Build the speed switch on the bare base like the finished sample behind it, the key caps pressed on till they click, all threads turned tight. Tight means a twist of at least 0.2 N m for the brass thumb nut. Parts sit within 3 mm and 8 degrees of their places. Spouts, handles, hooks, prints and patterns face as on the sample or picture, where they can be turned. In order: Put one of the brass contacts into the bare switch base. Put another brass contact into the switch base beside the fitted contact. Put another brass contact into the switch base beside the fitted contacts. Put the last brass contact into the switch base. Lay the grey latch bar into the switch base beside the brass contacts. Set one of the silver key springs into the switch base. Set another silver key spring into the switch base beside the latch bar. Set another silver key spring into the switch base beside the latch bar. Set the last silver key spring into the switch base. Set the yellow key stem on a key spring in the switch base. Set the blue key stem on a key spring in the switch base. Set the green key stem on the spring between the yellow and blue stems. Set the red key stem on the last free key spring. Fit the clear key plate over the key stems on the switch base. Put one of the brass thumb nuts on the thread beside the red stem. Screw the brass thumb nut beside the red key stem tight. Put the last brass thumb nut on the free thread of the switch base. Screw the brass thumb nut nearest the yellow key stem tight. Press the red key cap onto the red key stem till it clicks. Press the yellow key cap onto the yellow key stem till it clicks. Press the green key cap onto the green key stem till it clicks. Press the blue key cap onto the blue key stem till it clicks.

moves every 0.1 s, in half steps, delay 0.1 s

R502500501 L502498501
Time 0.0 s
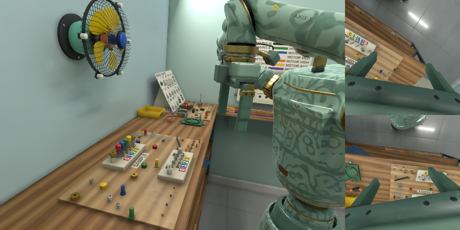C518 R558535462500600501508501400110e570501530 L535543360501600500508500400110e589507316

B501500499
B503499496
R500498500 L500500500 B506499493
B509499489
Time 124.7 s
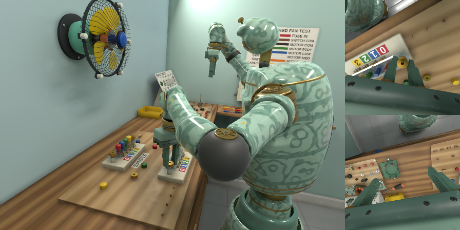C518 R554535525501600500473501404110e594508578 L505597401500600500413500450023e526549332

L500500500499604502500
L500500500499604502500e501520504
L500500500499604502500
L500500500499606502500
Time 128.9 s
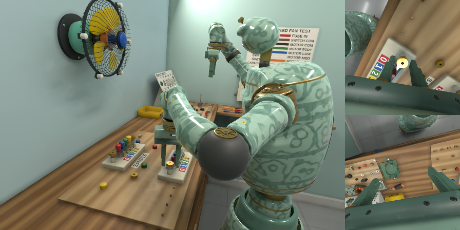C518 R554535525501600500473501404110e594508578 L505597401500600500402500481033e526548332

L500500500502386499500
L501498498502386499500
L502498501500386500500
L502498501500388500500
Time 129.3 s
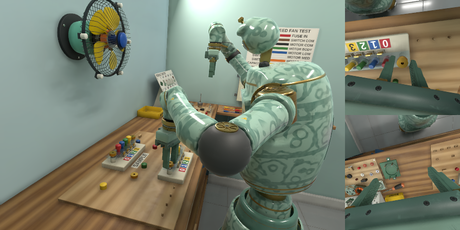C518 R554535525501600500473501404110e594508578 L504597401500600500452500412033e526545332

L500498500502388501500
L501500498502386499500
L502500499502416499500
L502498501500464500467
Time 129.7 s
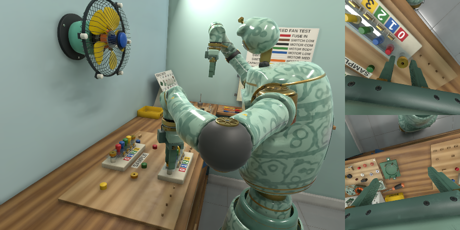C518 R554535525501600500473501404110e594508578 L504597401500600500533500406033e526543332

hold
hold
hold
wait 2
L500500500500548500500
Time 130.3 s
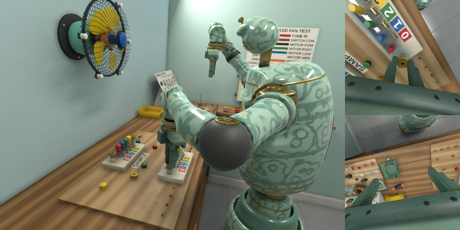C518 R554535525501600500473501404110e594508578 L505597401500600500541500409023e526543332

L500500500500596500500
L500500500499612502500
L500500500499614502500
L500500500498614501500
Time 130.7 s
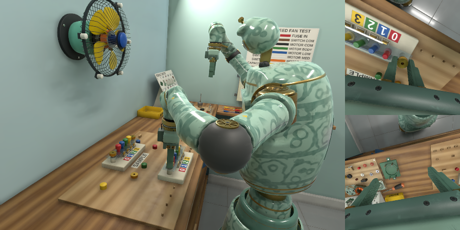C518 R554535525501600500473501404110e594508578 L505597401500600500484500401023e526544332

L500500500498612501500
L500500500498614501500
L500500500498614501500
L500500500498614501500
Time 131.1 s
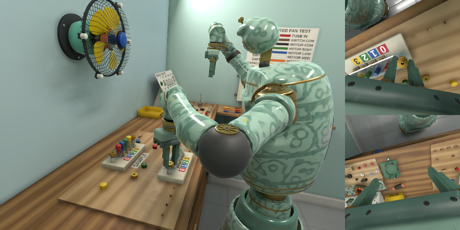C518 R554535525501600500473501404110e594508578 L505597401500600500414500449023e526547332

L500500500499614502500
L500500500499612502500
L500500500499612502500
L500500500499614502500e501522504
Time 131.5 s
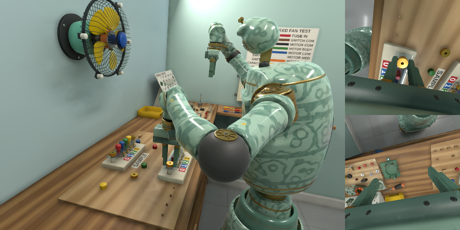C518 R554535525501600500473501404110e594508578 L505597401501600500406501533023e526549333

L500500500499614502500
L500500500499614502500
L500500500499614502500
L500500500499612502500
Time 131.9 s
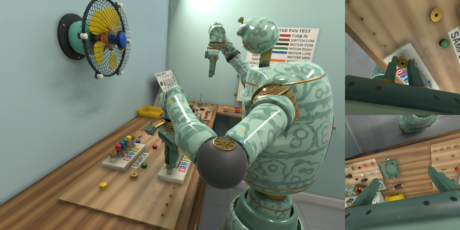C518 R554535525501600500473501404110e594508578 L505597401501600500465500594023e526553333

L500500500499612502500
L500500500499614502500
L500500500499614502500
L500500500499614502500
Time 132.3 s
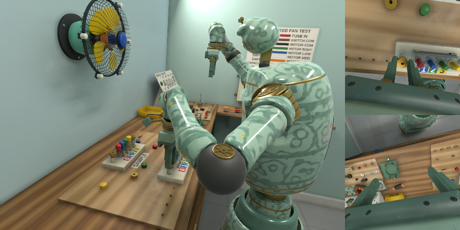C518 R554535525501600500473501404110e594508578 L505597401500600500549500587023e526557334

L500500500499614502500e502530509
L500500500499614502500
L500500500499604502500
L500500500499564502500
